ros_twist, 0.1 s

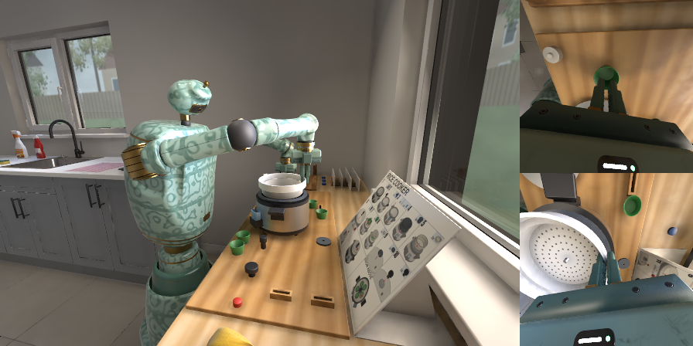R 564 58 205, 0 2 -100, 97 26 0, 5. L 438 433 76, 0 0 -100, 97 -26 0, 9. Base. Camera 615 -840 457, -24 94 -24, 97 24 -3

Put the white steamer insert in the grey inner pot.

right_twist: {linear: {x: -0.002, y: -0.001, z: -0.075}, angular: {x: 0.00, y: 0.00, z: 0.00}}
right_gripper: {position: 0.000}
left_twist: {linear: {x: 0.000, y: 0.000, z: 0.000}, angular: {x: 0.00, y: 0.00, z: 0.00}}
left_gripper: {position: 0.009}
cmd_vel: {linear: {x: 0.000, y: 0.000}, angular: {z: 0.00}}
